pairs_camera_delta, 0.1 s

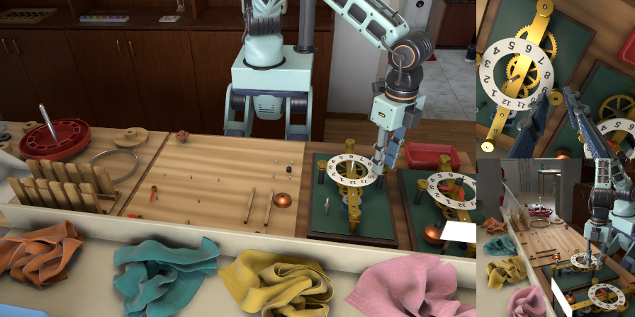R 356 10 894, 6 79 61, 87 -34 36, 29. Base. Camera 681, -6 -79 -61

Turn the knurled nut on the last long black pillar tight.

rotation rx=-0.3 ry=-4.3 rz=-3.4 grip=-16 | base forward=+0 left=+0 turn_left=+0.0
